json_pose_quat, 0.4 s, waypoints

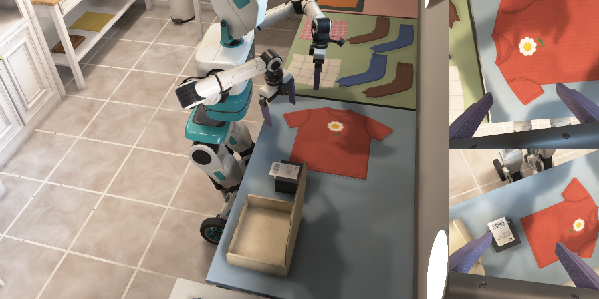R 324 -291 326, 12 15 -98, 53 82 19, 128. L 436 60 249, 0 0 -100, 0 -100 0, 128. Base. Camera 508 -1650 1452, -22 69 -69, 97 23 -7
{"right": {"position": [0.324, -0.291, 0.326], "rotation": [0.039, 0.284, 0.954, 0.090], "gripper": 0.128}, "left": {"position": [0.436, 0.060, 0.249], "rotation": [0.001, 1.000, 0.000, 0.000], "gripper": 0.128}, "base": [0.000, 0.000, 0.000]}

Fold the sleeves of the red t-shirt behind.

{"right": {"position": [0.325, -0.326, 0.314], "rotation": [0.018, 0.440, 0.882, 0.168]}, "left": {"rotation": [0.000, 1.000, 0.000, 0.000]}}
